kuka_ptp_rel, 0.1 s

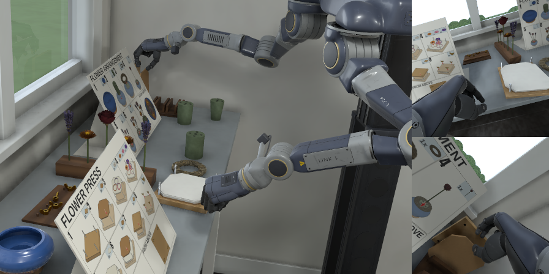R joints 76 61 -64 56 62 -33 -29, 565 -658 183, 29 -31 -90, 93 -12 35, 22, tips 15 28 124, 24 65 125, 6 65 125, -10 40 66, -21 39 60. L joints 105 65 -132 113 55 -20 25, 360 233 73, 4 -40 -92, -100 6 -7, 0, tips 14 -38 125, 16 -55 126, 6 -43 74, -10 -40 66, -22 -39 60. Torso joints 648. Base. Camera 534 1426 730, -10 -92 -37, -99 8 9

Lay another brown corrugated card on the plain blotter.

R: PTP_REL {A1 -0.51, A2 -0.15, A3 0.23, A4 -1.56, A5 1.16, A6 0.48, A7 -1.76}
R: GRIP(22.1)
